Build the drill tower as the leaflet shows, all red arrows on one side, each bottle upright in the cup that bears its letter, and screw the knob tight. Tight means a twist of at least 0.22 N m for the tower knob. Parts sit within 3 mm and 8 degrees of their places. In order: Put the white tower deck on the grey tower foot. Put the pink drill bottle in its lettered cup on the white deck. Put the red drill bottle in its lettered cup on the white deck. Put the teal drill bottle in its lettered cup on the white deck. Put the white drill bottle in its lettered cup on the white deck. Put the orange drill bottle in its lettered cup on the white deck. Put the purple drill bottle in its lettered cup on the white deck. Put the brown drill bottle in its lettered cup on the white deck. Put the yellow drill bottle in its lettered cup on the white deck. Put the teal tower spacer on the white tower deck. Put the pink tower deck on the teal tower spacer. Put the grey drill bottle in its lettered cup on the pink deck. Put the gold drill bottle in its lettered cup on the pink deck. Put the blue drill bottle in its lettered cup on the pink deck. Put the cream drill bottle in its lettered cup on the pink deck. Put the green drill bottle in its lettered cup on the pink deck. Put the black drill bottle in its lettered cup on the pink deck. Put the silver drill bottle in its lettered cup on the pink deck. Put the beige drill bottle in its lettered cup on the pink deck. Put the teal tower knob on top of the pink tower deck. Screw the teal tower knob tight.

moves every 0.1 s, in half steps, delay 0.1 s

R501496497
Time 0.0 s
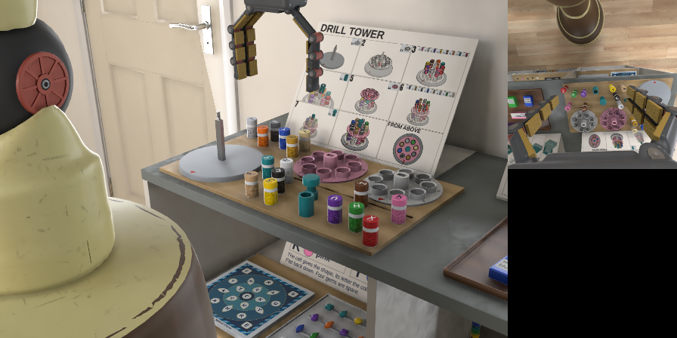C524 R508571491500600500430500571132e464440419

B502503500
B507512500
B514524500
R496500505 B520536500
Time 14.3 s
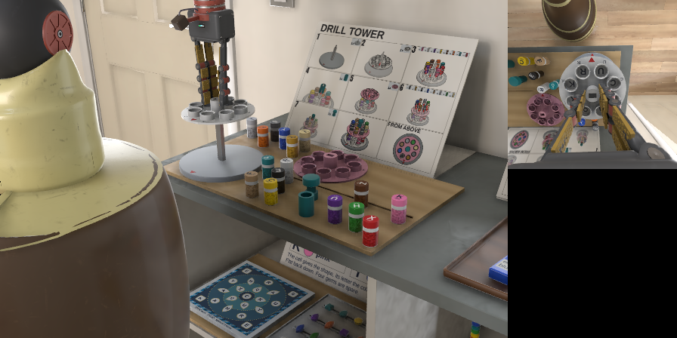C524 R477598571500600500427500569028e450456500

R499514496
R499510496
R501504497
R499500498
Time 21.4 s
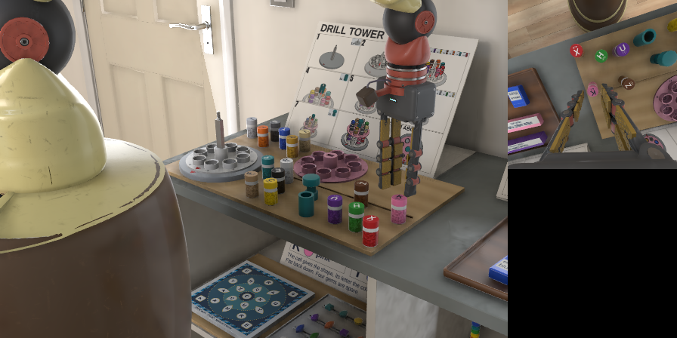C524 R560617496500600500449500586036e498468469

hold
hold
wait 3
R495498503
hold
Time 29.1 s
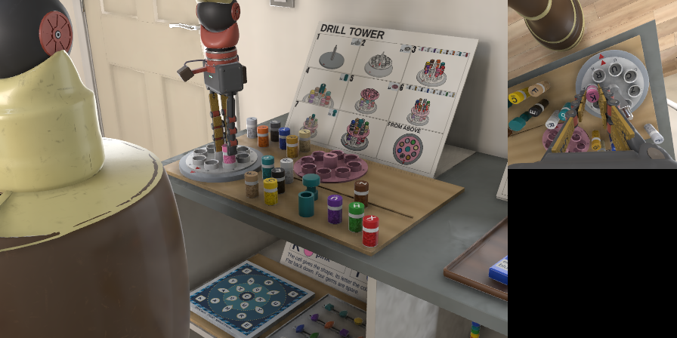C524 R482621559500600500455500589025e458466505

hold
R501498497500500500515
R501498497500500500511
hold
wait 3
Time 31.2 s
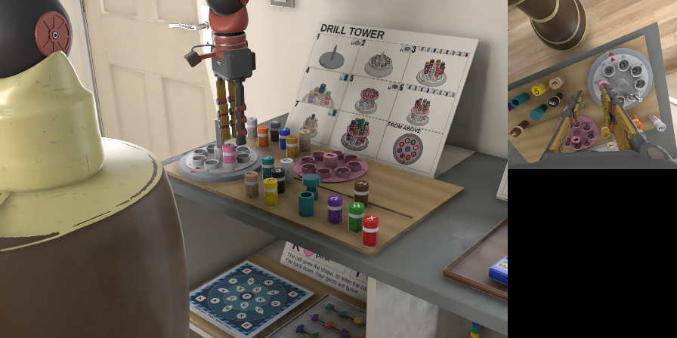C524 R489613551500600500457500590036e459459497

R570496404500504500500
R572496403
R572498403499504498500
R572498403
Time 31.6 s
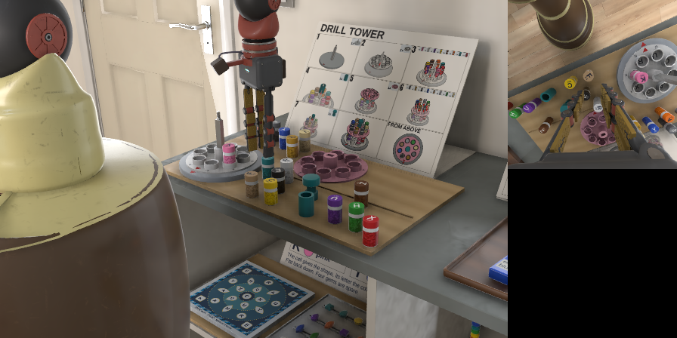C524 R503613532499600501459499591036e467457487

R570496404499504498500
R571498401
R572498403497504499500
R572498403
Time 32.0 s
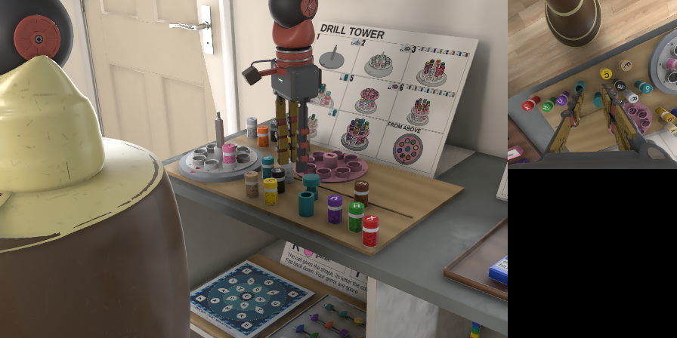C524 R520613510499600501461498592036e476456474

R573498405498504497500
R570502404499504498500
R566510409497504499500
R560516418
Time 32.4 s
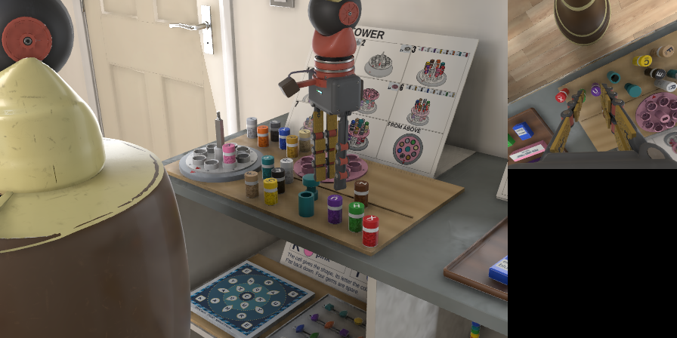C524 R533613493499600501464498593036e482456466

R548518436498502497500
R534516453
R518510473
R507504488
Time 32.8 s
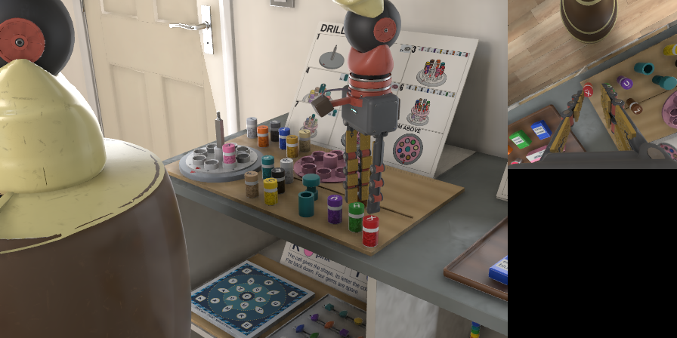C524 R543617479500600501465499594036e489460460

hold
hold
hold
hold
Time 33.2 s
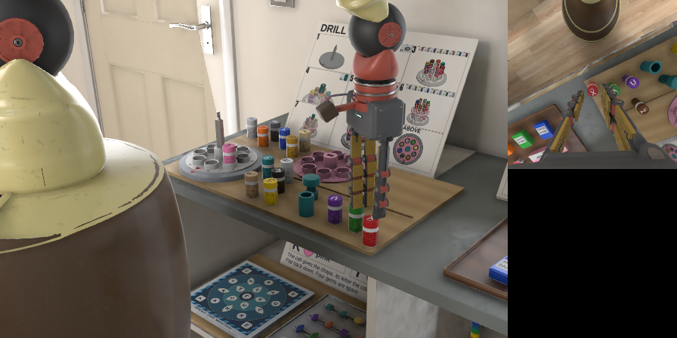C524 R544618478500600500465500594036e491461460

hold
R497496502
hold
hold
hold
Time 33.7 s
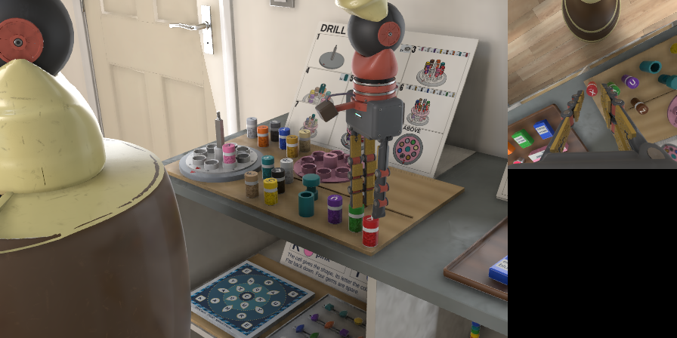C524 R544618478500600500465500594036e490461460

R497506499
R498514501
R497526502
R498530501
R497526499
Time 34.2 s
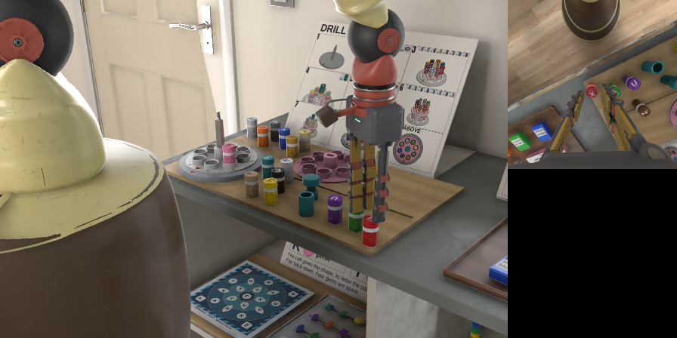C524 R544621478500600500465500594036e492463461

R499514498
hold
hold
hold
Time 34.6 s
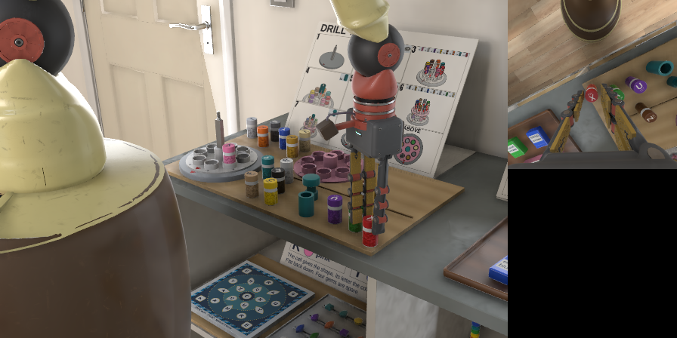C524 R544625478500600500465500594036e495466461

R496498501500500500481
hold
hold
hold
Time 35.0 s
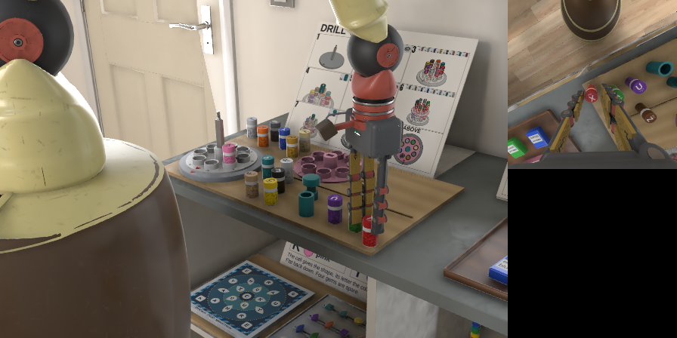C524 R544625478500600500465500594036e495466461

hold
hold
hold
hold
